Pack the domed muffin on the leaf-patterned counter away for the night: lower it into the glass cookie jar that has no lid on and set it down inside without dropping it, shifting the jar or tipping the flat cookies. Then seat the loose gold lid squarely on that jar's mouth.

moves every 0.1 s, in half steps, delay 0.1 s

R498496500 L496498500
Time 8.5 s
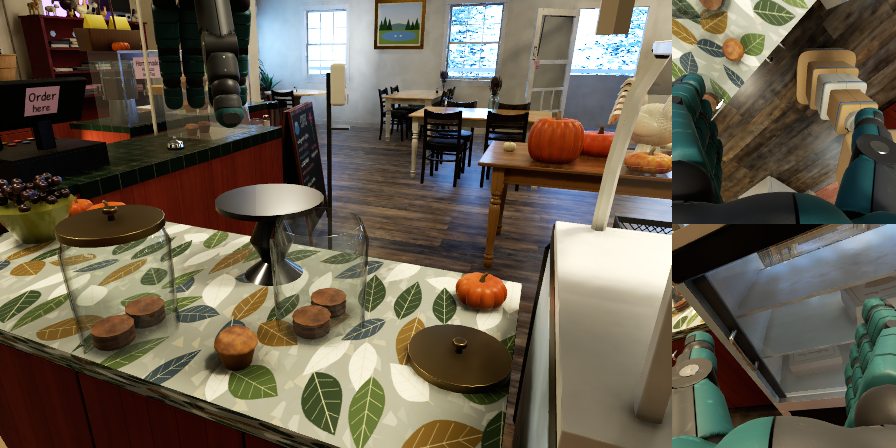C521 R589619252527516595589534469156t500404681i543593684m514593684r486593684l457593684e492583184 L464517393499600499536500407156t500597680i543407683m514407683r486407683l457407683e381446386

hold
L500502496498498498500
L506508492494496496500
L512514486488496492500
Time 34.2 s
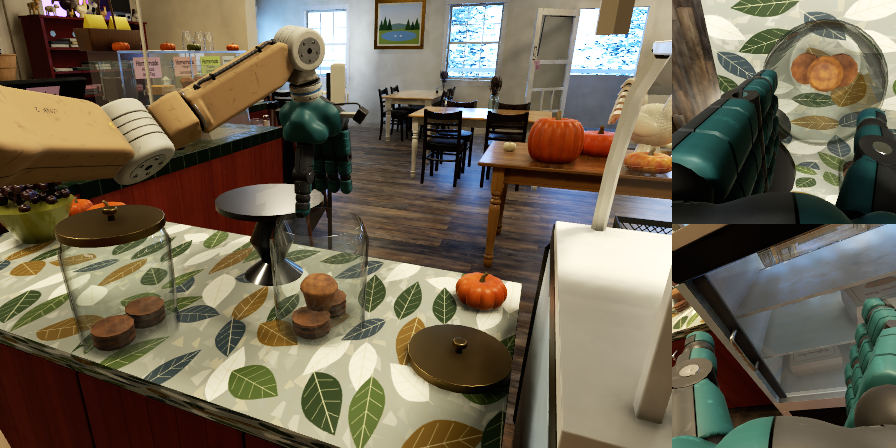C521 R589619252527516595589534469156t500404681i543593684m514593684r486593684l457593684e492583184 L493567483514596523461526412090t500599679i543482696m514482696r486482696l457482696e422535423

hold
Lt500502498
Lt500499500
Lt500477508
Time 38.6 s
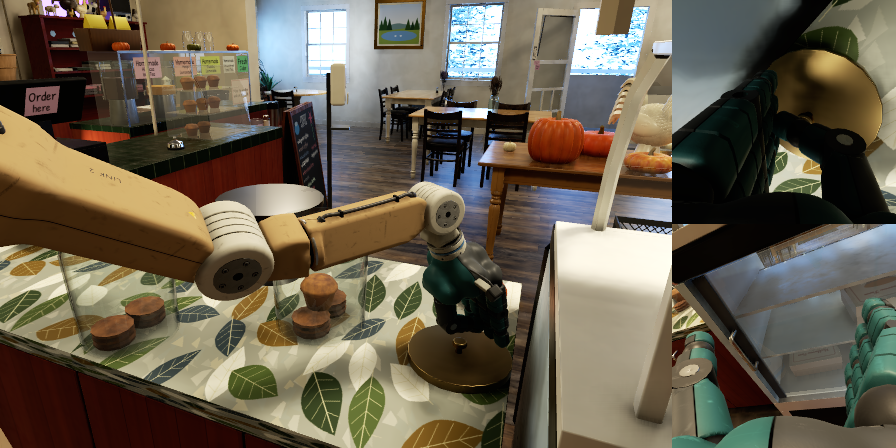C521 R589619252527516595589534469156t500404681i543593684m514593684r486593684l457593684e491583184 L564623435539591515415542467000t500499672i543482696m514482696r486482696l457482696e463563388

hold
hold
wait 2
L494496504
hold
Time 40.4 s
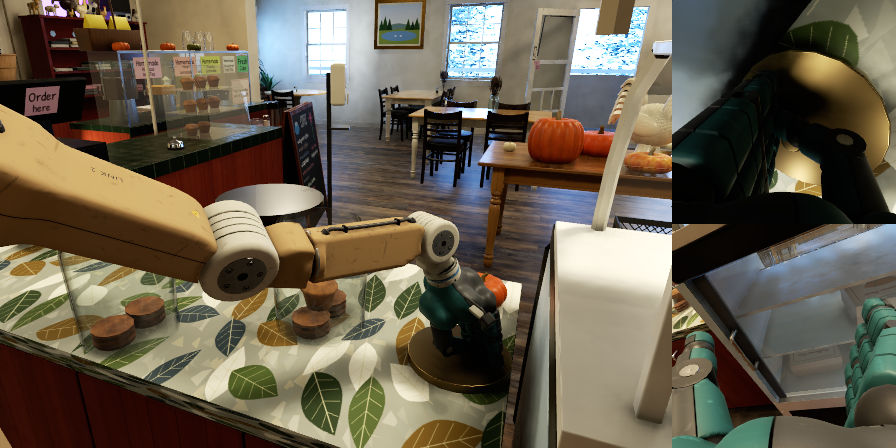C521 R589619252527516595589534469156t500404681i543593684m514593684r486593684l457593684e491583184 L564636436539591515416542467000t500499672i543482696m514482696r486482696l457482696e465562386

L476496492
L456496484
L444498482
L446498482500500500500
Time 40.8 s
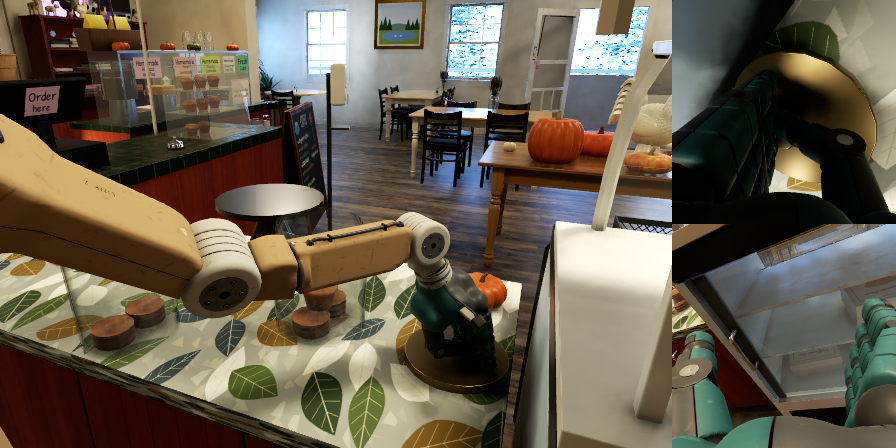C521 R589619252527516595589534469156t500404681i543593684m514593684r486593684l457593684e491583184 L558635434539591515416542467000t500499672i543482696m514482696r486482696l457482696e459569387

L448498482
L450498480
L450500482
L448500482
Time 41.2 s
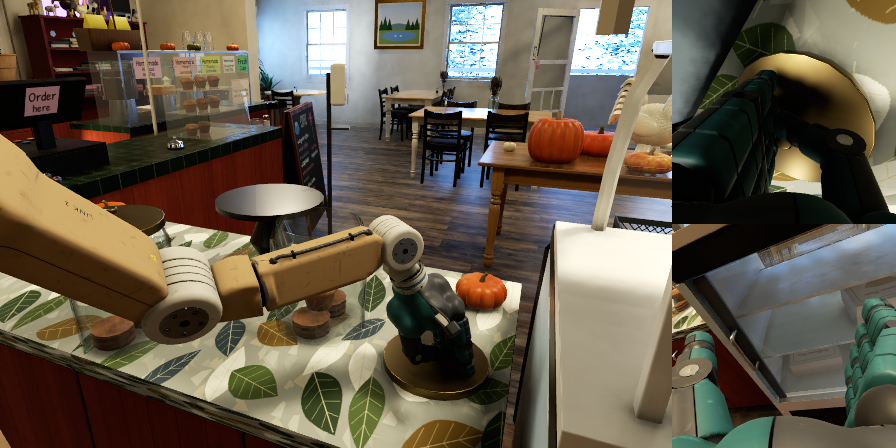C521 R589619252527516595589534469156t500404681i543593684m514593684r486593684l457593684e491583184 L547635429539591516416543467000t500499672i543482696m514482696r486482696l457482696e446578386

L448498482
L452492484
L470474490
L488454496
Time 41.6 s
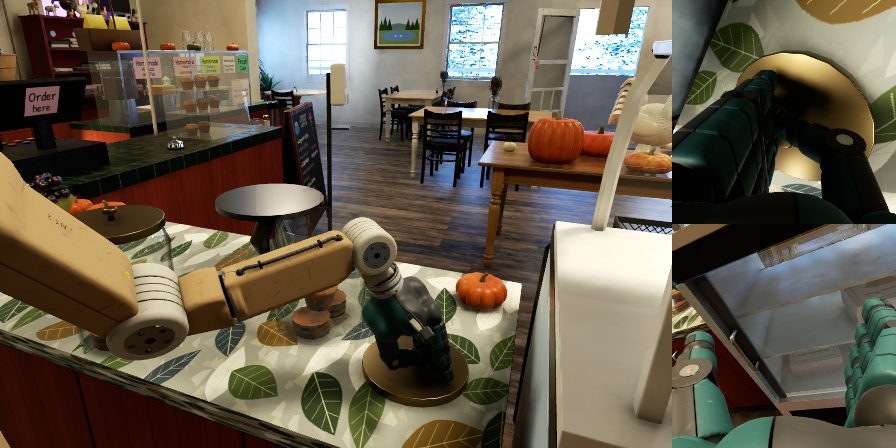C521 R589619252527516595589534469156t500404681i543593684m514593684r486593684l457593684e492583184 L537634426539591516416542467000t500499672i543482696m514482696r486482696l457482696e435584386

L498446500
L500454502
L500472500
hold
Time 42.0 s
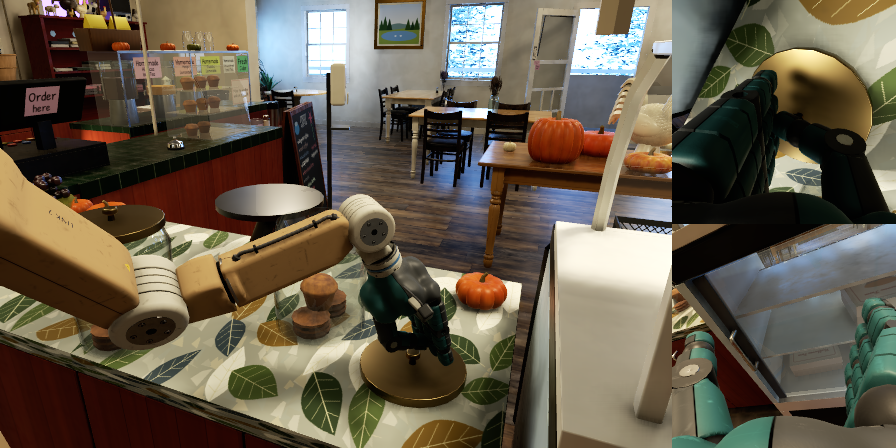C521 R589619252527516595589534469156t500404681i543593684m514593684r486593684l457593684e492583184 L537624425539591516416542467000t500499672i543482696m514482696r486482696l457482696e434583389

hold
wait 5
L498498500t500502502i500496501m500496501r500496501l500496501
Lt500524512i500477501m500477501r500477501l500477501
Lt500555518i500452498m500454498r500454498l500452498
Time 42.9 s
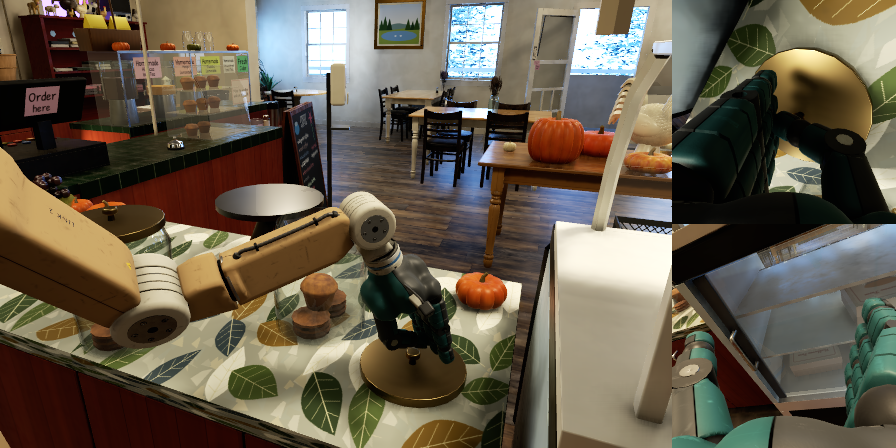C521 R589619252527516595589534469156t500404681i543593684m514593684r486593684l457593684e492583184 L537624425539591515415542467000t500500673i543481697m514481697r486481697l457481697e434582389

Lt500587509i500440492m500434490r500434490l500440492
Lt500578501i500442486m500450489r500450489l500442486
Li500467488m500467489r500467489l500467488
Lt500534490i500485492m500486493r500486493l500485492
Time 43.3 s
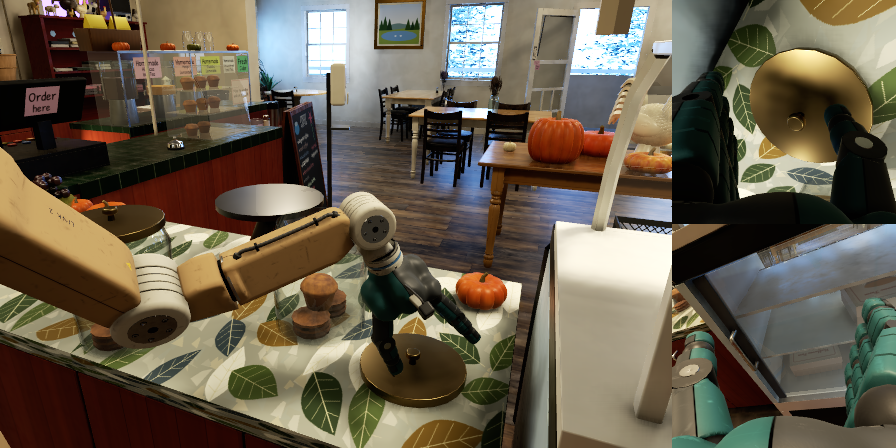C521 R589619252527516595589534469156t500404681i543593684m514593684r486593684l457593684e492583184 L537624425539591515415542467128t500572689i543418690m514418690r486418690l457418690e434582389

Lt500518493i500492495m500492495r500492495l500492495
hold
L496496504498496500500t500500498i500503499m500503499r500503499l500503499
L496494510494490502500t500491499i500510500m500510500r500510500l500510500
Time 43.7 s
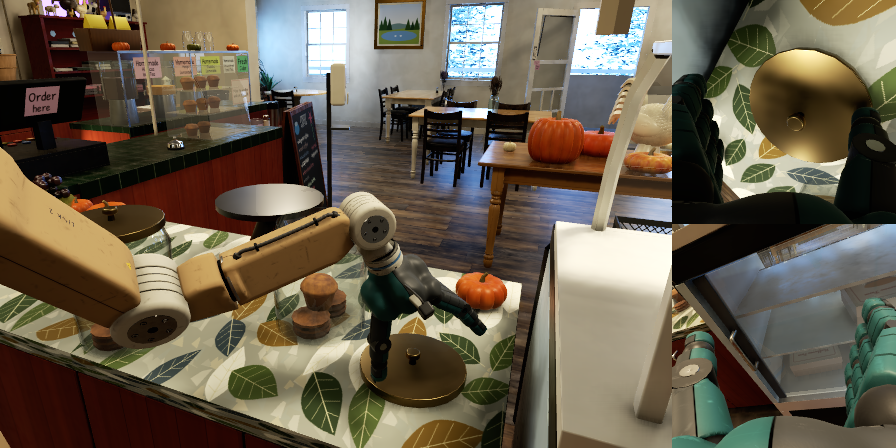C521 R589619252527516595589534469156t500404681i543593684m514593684r486593684l457593684e492583184 L537624425539591515416542467156t500594681i543407684m514407684r486407684l457407684e434582389

L496494514488486506500t500490499i500512500m500512500r500512500l500512500
L494492516484480508500t500491498i500511499m500511499r500511499l500511499
L494492516482476510500t500492498i500510499m500510499r500510499l500510499
L494492514482474510500t500490499i500511500m500511500r500511500l500511500
